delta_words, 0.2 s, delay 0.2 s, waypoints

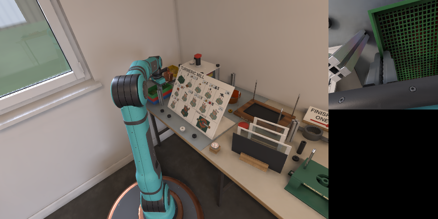R -132 677 1099, 0 100 0, -60 0 80, 3. Base. Camera 754, -9 60 79, 99 15 0

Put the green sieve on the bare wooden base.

R left 1 up 30 away 1 tipaway 0 open 1
